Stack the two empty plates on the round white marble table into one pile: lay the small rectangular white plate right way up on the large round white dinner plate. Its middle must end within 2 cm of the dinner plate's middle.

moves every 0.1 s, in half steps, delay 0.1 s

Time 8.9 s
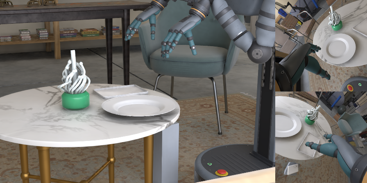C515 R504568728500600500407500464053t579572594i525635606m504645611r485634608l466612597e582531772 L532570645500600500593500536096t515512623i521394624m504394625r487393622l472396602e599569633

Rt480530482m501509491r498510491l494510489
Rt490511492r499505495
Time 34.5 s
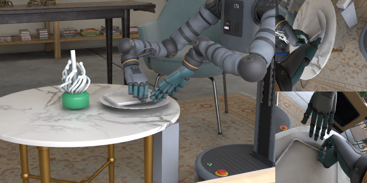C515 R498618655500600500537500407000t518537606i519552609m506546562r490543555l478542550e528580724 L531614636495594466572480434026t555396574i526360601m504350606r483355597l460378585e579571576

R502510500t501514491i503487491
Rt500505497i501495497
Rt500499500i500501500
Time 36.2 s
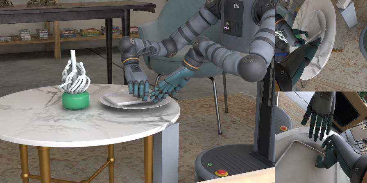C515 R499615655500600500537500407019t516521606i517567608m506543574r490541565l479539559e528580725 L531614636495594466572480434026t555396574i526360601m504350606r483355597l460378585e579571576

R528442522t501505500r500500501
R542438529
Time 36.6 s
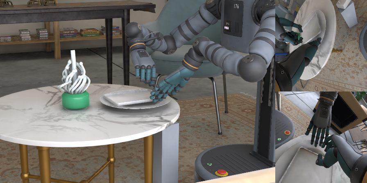C515 R508600662500600500537500407013t517527606i517567608m506543574r490541566l479539559e529577734 L531614636495594466572480434026t555396574i526360601m504350606r483355597l460378585e579571576

R569452549
R569462547
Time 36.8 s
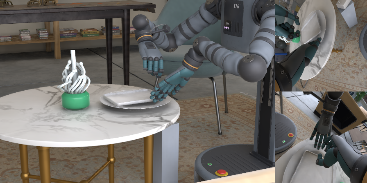C515 R515594667499600500537500407013t517527606i517567608m506543574r490541566l479539559e531575740 L531614636495594466572480434026t555396574i526360601m504350606r483355597l460378585e579571576

R544480529
hold
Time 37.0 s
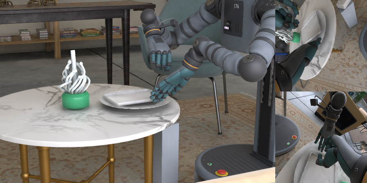C515 R520591671499600500537500407013t517527606i517567608m506543574r490541566l479539559e532574743 L531614636495594466572480434026t555396574i526360601m504350606r483355597l460378585e579571576

hold
hold
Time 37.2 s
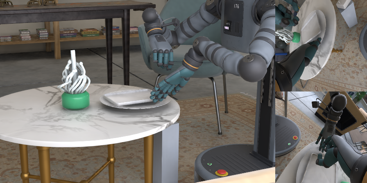C515 R521591671500600500537500407013t517527606i517567608m506543574r490541566l479539559e533574745 L531614636495594466572480434026t555396574i526360601m504350606r483355597l460378585e579571576

hold
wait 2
R502500498
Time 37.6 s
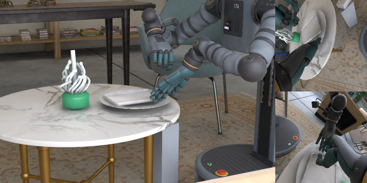C515 R521591671500600500537500407013t517527606i517567608m506543574r490541566l479539559e533574744 L531614636495594466572480434026t555396574i526360601m504350606r483355597l460378585e579571576

hold
hold
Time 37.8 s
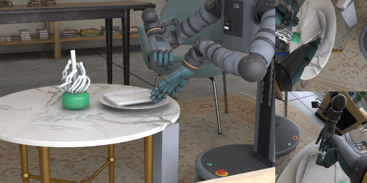C515 R521591671500600500537500407013t517527606i517567608m506543574r490541566l479539559e533574744 L531614636495594466572480434026t555396574i526360601m504350606r483355597l460378585e579571576

hold
L506480488
L512458472
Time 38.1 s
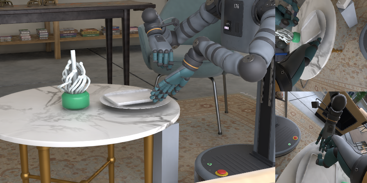C515 R521591671500600500537500407013t517527606i517567608m506543574r490541566l479539559e533574744 L531613636496594466572480434026t555396574i526360601m504350606r483355597l460378585e580570575

L519442450
L527434434
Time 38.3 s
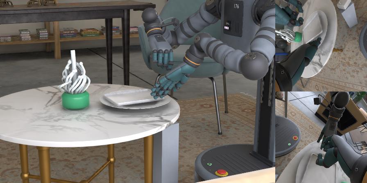C515 R521591671500600500537500407013t517527606i517567608m506543574r490541566l479539559e533574744 L533607632495594466572480434026t555396574i526360601m504350606r483355597l460378585e583565571

L531434424
L531440424
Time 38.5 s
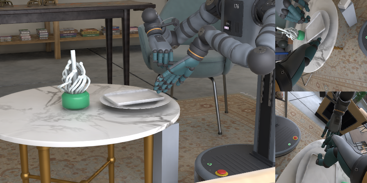C515 R521591671500600500537500407013t517527606i517567608m506543574r490541566l479539559e533574744 L536599623495594467572480434026t555396574i526360601m504350606r483355597l460378585e590559565

L527454434
L519470452
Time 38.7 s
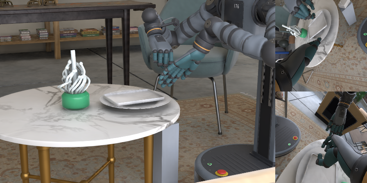C515 R521591671500600500537500407013t517527606i517567608m506543574r490541566l479539559e533574744 L539593615495594467572481434026t555396574i526360601m504350606r483355597l460378585e598553561

L510486474
L504498492
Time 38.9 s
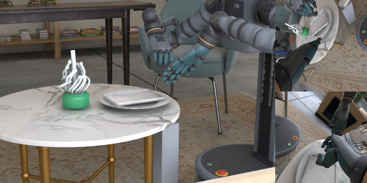C515 R521591671500600500537500407013t517527606i517567608m506543574r490541566l479539559e533574744 L541590611495594467572480434026t555396574i526360601m504350606r483355597l460378585e600551560

hold
hold
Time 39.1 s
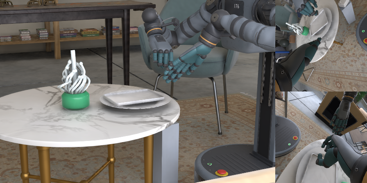C515 R521591671500600500537500407013t517527606i517567608m506543574r490541566l479539559e533574744 L541590610495594467572480434026t555396574i526360601m504350606r483355597l460378585e601551559

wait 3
L500504500
hold
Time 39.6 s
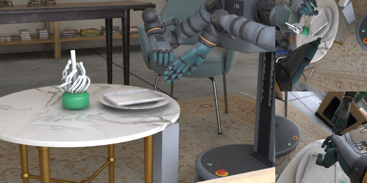C515 R521591671500600500537500407013t517527606i517567608m506543574r490541566l479539559e533574744 L541590610495594466572480434026t555396574i526360601m504350606r483355597l460378585e601551559

hold
hold
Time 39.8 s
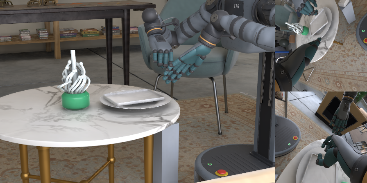C515 R521591671500600500537500407013t517527606i517567608m506543574r490541566l479539559e533574744 L541590610495594466572480434026t555396574i526360601m504350606r483355597l460378585e601551559

hold
hold
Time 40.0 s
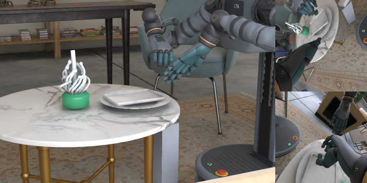C515 R521591671500600500537500407013t517527606i517567608m506543574r490541566l479539559e533574744 L541590610495594466572480434026t555396574i526360601m504350606r483355597l460378585e601551559

hold
hold
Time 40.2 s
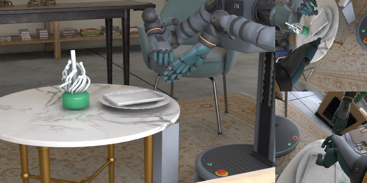C515 R521591671500600500537500407013t517527606i517567608m506543574r490541566l479539559e533574744 L541590610495594466572480434026t555396574i526360601m504350606r483355597l460378585e601551559

hold
hold
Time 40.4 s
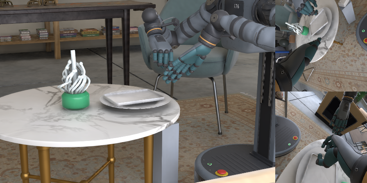C515 R521591671500600500537500407013t517527606i517567608m506543574r490541566l479539559e533574744 L541590610495594466572480434026t555396574i526360601m504350606r483355597l460378585e601551559

done
